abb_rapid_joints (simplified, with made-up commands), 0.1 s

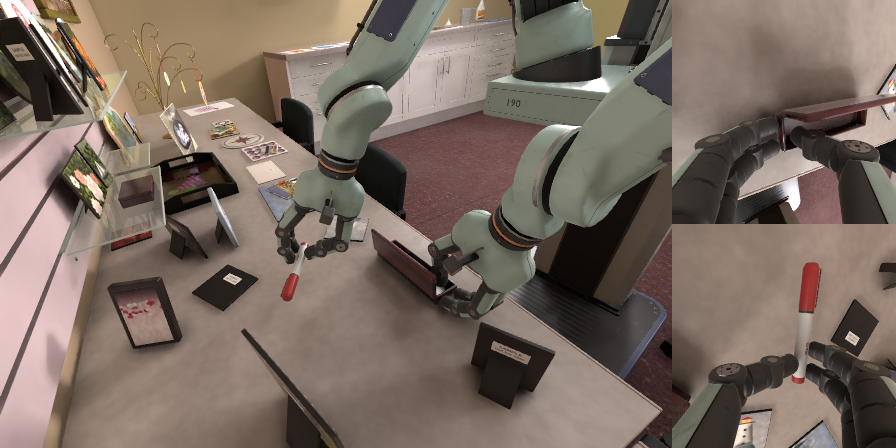R joints -26 73 -38 78 -7 31 46, 751 -199 66, 25 -22 -94, 70 -63 33, 9, tips 0 5 168, 15 37 181, -15 37 181. L joints 2 67 10 91 -18 29 90, 604 -3 31, -4 -42 -91, -8 -90 42, 13, tips 0 19 176, 15 -16 178, -15 -16 178. Torso joints 540. Camera 947 214 434, -43 -71 -56, -81 57 -9
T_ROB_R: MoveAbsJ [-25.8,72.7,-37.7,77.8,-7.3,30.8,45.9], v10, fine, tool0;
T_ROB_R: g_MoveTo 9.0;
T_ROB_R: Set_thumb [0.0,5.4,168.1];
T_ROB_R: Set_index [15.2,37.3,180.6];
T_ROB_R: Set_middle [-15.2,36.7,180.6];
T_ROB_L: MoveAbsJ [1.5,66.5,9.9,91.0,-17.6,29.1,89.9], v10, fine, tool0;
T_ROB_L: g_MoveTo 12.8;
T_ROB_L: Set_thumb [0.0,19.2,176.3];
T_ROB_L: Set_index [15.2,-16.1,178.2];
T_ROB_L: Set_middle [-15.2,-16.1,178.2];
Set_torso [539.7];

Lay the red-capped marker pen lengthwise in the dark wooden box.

T_ROB_R: MoveAbsJ [-28.5,67.9,-38.2,82.3,-8.8,31.9,43.7], v300, fine, tool0;
T_ROB_R: g_MoveTo 0.0;
T_ROB_R: Set_thumb [0.0,10.2,165.8];
T_ROB_R: Set_index [15.2,29.5,179.4];
T_ROB_R: Set_middle [-15.2,29.0,179.4];
T_ROB_L: MoveAbsJ [1.6,66.7,9.8,90.9,-17.5,28.9,89.9], v20, fine, tool0;
T_ROB_L: g_MoveTo 4.8;
T_ROB_L: Set_thumb [0.0,15.2,176.3];
T_ROB_L: Set_index [15.2,-11.1,178.2];
T_ROB_L: Set_middle [-15.2,-11.1,178.2];
